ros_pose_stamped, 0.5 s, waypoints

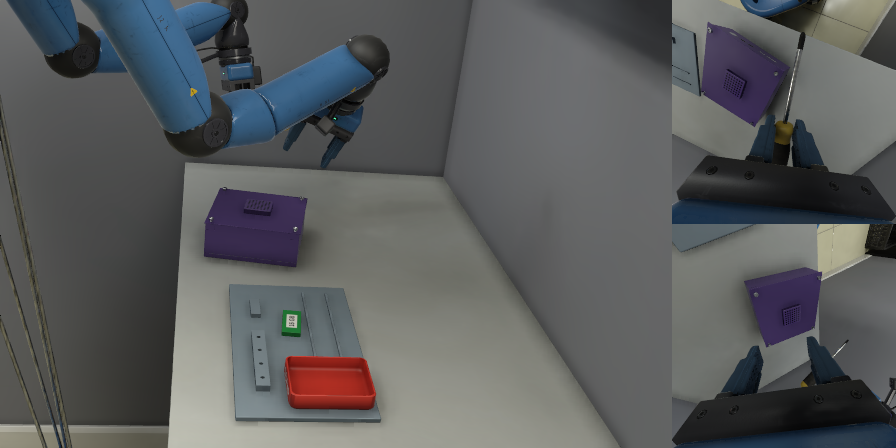R 566 -87 220, -4 51 -86, -76 55 36, 62. L 588 150 186, 4 -28 -96, 38 89 -25, 26. Base. Camera -377 -1257 735, 61 69 -40, 78 -62 11
right_pose: {position: {x: 0.5662, y: -0.0867, z: 0.2196}, orientation: {x: -0.407, y: 0.874, z: 0.248, w: 0.093}}
right_gripper: {position: 0.0624}
left_pose: {position: {x: 0.5882, y: 0.1504, z: 0.1857}, orientation: {x: 0.187, y: 0.972, z: -0.136, w: 0.047}}
left_gripper: {position: 0.0261}
base: {forward: 0.0000, left: 0.0000, turn_left: 0.000}

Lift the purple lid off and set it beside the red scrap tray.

right_pose: {position: {x: 0.5480, y: -0.0404, z: 0.1643}, orientation: {x: -0.007, y: 0.997, z: 0.081, w: 0.004}}
left_pose: {position: {x: 0.5893, y: 0.1789, z: 0.0712}, orientation: {x: -0.180, y: 0.983, z: -0.023, w: 0.002}}
left_gripper: {position: 0.0012}
base: {forward: -0.0001, left: -0.0002, turn_left: 0.000}
